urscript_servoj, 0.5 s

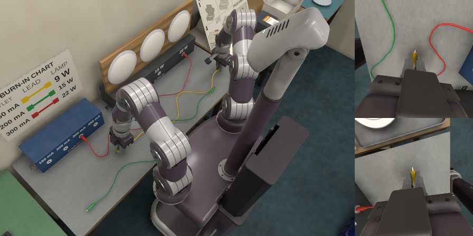R joints 46 24 27 99 -20 23 65, 319 -501 39, -1 -18 -98, -100 5 0, 12. L joints -10 9 41 109 -24 24 118, 354 171 35, 1 17 -99, 100 -7 0, 12. Torso joints 640. Base. Camera -132 469 1118, 32 -45 -84, -76 -65 6
servoj([0.8042, 0.4272, 0.4713, 1.7302, -0.3439, 0.4057, 1.1280]) # right
rq_move(224) # right
servoj([-0.1789, 0.1485, 0.7209, 1.9080, -0.4154, 0.4162, 2.0643]) # left
rq_move(224) # left
set_torso([0.640])
set_base([0.000, 0.000, 0.0000])

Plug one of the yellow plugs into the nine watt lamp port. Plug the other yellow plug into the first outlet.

servoj([0.4635, 0.2386, 0.5328, 1.9362, -0.3860, 0.3176, 1.0771]) # right
rq_move(255) # right
servoj([0.0827, 0.1918, 0.5857, 1.9359, -0.4173, 0.3643, 1.3600]) # left
rq_move(255) # left
set_base([0.000, 0.000, -0.0002])
